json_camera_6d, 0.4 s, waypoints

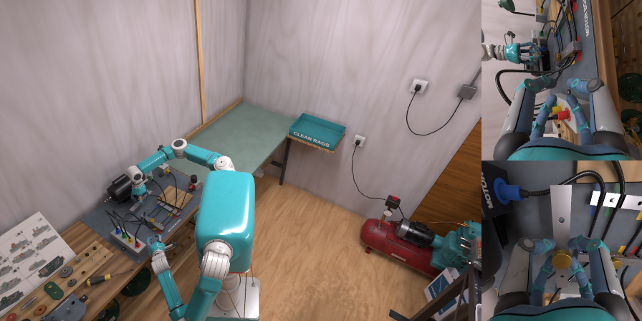R -596 234 1653, -5 76 65, 31 63 -71, 29, tips 0 -21 122, 21 0 122, 0 21 122, -21 0 122. L -455 419 1452, -41 -31 86, 77 38 51, 27, tips 0 20 123, 20 0 123, 0 -20 123, -20 0 123. Base. Camera 2226, 4 -76 -65
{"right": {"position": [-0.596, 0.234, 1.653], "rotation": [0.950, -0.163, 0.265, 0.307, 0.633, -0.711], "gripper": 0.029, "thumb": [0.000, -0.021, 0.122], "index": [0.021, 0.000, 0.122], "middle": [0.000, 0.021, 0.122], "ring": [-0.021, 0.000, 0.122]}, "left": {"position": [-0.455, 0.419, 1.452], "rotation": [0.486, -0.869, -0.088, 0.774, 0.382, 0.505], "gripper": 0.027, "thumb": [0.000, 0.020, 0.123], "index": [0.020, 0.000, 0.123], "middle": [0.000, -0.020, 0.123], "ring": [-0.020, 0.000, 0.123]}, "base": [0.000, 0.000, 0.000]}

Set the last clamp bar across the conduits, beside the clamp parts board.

{"right": {"position": [-0.555, 0.228, 1.659], "rotation": [0.657, -0.465, 0.593, 0.752, 0.452, -0.480], "gripper": 0.015, "thumb": [0.000, -0.007, 0.115], "index": [-0.001, 0.000, 0.111], "middle": [0.000, 0.001, 0.112], "ring": [-0.001, 0.000, 0.111]}, "left": {"position": [-0.455, 0.419, 1.451], "rotation": [0.486, -0.869, -0.088, 0.774, 0.381, 0.506], "gripper": 0.027, "thumb": [0.000, 0.020, 0.123], "index": [0.020, 0.000, 0.123], "middle": [0.000, -0.020, 0.123], "ring": [-0.020, 0.000, 0.123]}, "base": [0.000, 0.000, 0.000]}
